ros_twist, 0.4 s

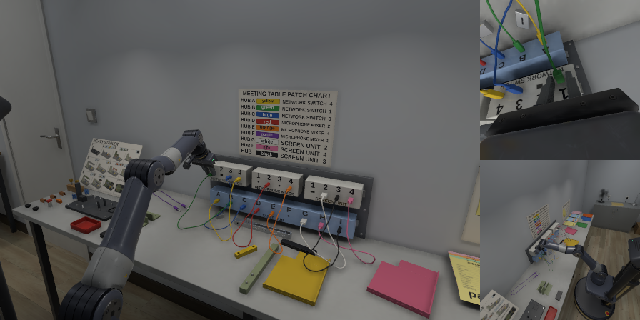R 771 107 199, 54 -1 -84, 2 100 0, 24. Base. Camera -267 -575 640, 85 43 -29, 45 -89 -1

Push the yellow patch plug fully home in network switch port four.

twist: {linear: {x: -0.011, y: -0.002, z: 0.015}, angular: {x: 0.00, y: 0.00, z: 0.00}}
gripper: {position: 0.030}
cmd_vel: {linear: {x: 0.000, y: 0.000}, angular: {z: 0.000}}
